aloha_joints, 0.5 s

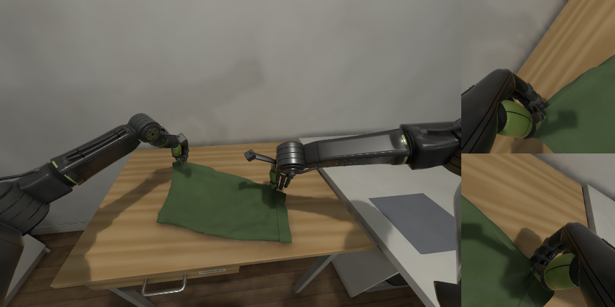R joints 113 44 -123 117 -115 71 -80, 478 -204 874, -9 4 -99, 92 -38 -10, 0, tips 16 48 121, 19 58 126, 4 53 124, -13 51 122, -28 52 109. L joints 82 34 -75 81 68 -65 23, 618 129 910, -1 1 -100, -91 42 1, 0, tips 16 -45 122, 19 -59 125, 4 -54 124, -13 -52 122, -27 -53 110. Torso joints 343. Base. Head -6 38. Camera 109 -9 1324, 79 -8 -61, -11 -99 0
[1.423, 0.588, -1.308, 1.416, 1.180, -1.137, 0.394, 0.00, 0.016, -0.045, 0.122, 0.019, -0.059, 0.125, 0.004, -0.054, 0.124, -0.013, -0.052, 0.122, -0.027, -0.053, 0.110, 1.973, 0.775, -2.142, 2.039, -2.012, 1.236, -1.391, 0.00, 0.016, 0.048, 0.121, 0.019, 0.058, 0.126, 0.004, 0.053, 0.124, -0.013, 0.051, 0.122, -0.028, 0.052, 0.109, 0.343, 0.000, 0.000, 0.000, -0.107, 0.655]

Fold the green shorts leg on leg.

[1.380, 0.468, -1.340, 1.172, 1.213, -1.061, 0.243, 0.00, 0.019, -0.066, 0.110, 0.020, -0.041, 0.118, 0.005, -0.049, 0.122, -0.013, -0.052, 0.122, -0.027, -0.054, 0.110, 1.904, 0.745, -2.150, 1.948, -2.021, 1.196, -1.384, 0.00, 0.019, 0.068, 0.110, 0.019, 0.038, 0.118, 0.005, 0.048, 0.121, -0.013, 0.051, 0.122, -0.028, 0.052, 0.109, 0.344, 0.000, 0.000, 0.000, -0.107, 0.655]
